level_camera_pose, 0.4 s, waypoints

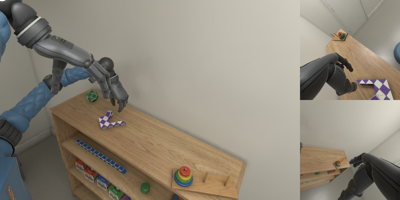R -151 240 394, 2 100 1, 98 -3 19, 96, tips 17 -13 122, 29 106 123, 6 107 125, -18 107 121. L -124 570 781, -9 97 23, -77 -21 60, 19, tips 16 -22 123, 26 -71 125, 6 -44 74, -13 -41 67. Camera 724, 4 55 83, 100 -8 0
R462560348502600501598497519096t500500500i500500500m500500500r500500500 L469643445491597523423479560019t500500500i500500500m500500500r500500500

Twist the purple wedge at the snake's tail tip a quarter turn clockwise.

done
